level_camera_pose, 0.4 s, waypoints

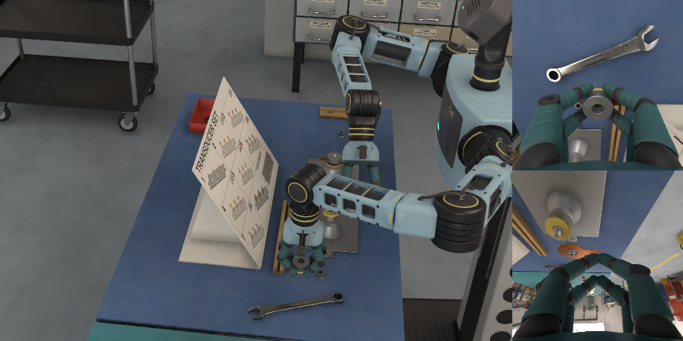R 258 1039 1362, -1 82 -57, 100 -1 -3, 0, tips 19 -5 130, 19 7 130, -19 6 130, -19 -5 130. L 116 1091 1186, 0 100 0, -99 0 12, 11, tips 19 14 129, 19 -14 130, -19 -16 130, -19 16 130. Base. Camera 1164, 1 58 82, 100 -2 0
R565760590499582443600499497000t500500500i500500500m500500500r500500500 L529773546500600500401500512011t500500500i500500500m500500500r500500500 B500500500

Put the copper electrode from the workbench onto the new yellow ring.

R559763592495582443600500491000t500503499i501493497m500494497r500506497 L529773546500600500401500512000t499496498i500509497m500510496r500490496
